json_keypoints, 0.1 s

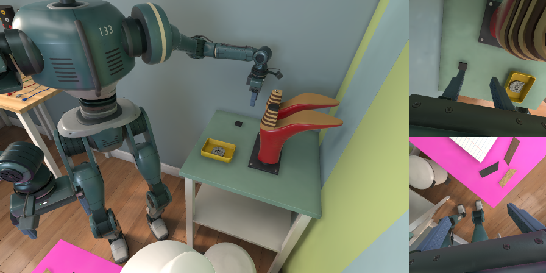R 370 -191 200, 0 0 -100, 0 -100 0, 110. L 159 629 193, -1 1 -100, 61 -79 -1, 50. Base. Camera 802 -69 731, -64 43 -64, 54 84 3
{"right": {"points": [369.9, -191.5, 320.1, 370.0, -126.5, 200.2, 370.0, -256.5, 200.1]}, "left": {"points": [160.5, 628.5, 312.7, 180.6, 601.9, 192.2, 137.9, 656.9, 193.1]}, "base": [0.0, 0.0, 0.000]}

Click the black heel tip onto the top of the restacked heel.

{"right": {"points": [369.9, -191.5, 320.0, 370.0, -126.5, 200.0, 369.9, -256.5, 200.0]}, "left": {"points": [132.7, 629.7, 264.4, 152.7, 603.0, 144.0, 110.4, 658.4, 144.9]}, "base": [-0.2, 0.0, 0.000]}
